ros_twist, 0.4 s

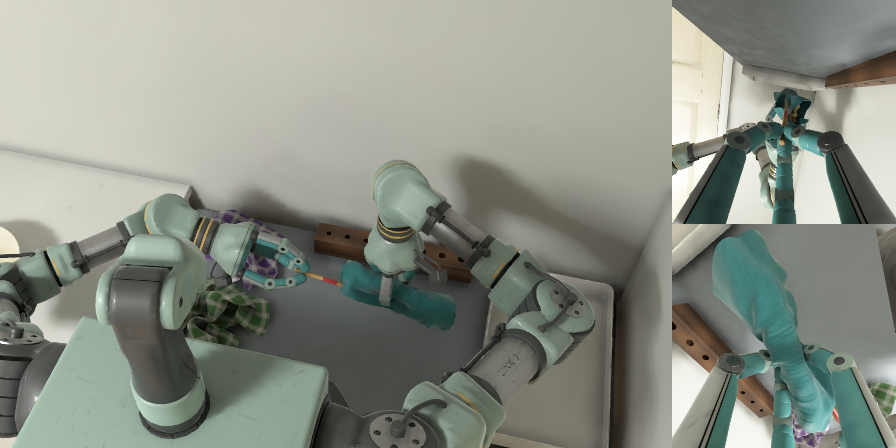R 491 -145 113, -1 0 -100, -48 87 1, 10, tips 0 -11 145, 15 10 146, -9 2 144. L 469 6 140, 1 -96 -27, 77 18 -62, 2, tips 0 8 147, 9 -5 148, -8 -4 147. Camera -302 -239 1205, 63 15 -76, 24 -97 0

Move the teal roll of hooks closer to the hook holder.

right_twist: {linear: {x: 0.000, y: 0.000, z: 0.000}, angular: {x: 0.00, y: 0.00, z: 0.00}}
right_gripper: {position: 0.000}
right_thumb: {thumb_x: 0.000, thumb_y: 0.000, thumb_z: 0.000}
right_index: {index_x: 0.000, index_y: 0.000, index_z: 0.000}
right_middle: {middle_x: 0.000, middle_y: 0.000, middle_z: 0.000}
left_twist: {linear: {x: 0.001, y: 0.001, z: 0.000}, angular: {x: 0.00, y: 0.00, z: 0.00}}
left_gripper: {position: 0.000}
left_thumb: {thumb_x: 0.000, thumb_y: 0.000, thumb_z: 0.000}
left_index: {index_x: 0.000, index_y: 0.000, index_z: 0.000}
left_middle: {middle_x: 0.000, middle_y: 0.000, middle_z: 0.000}
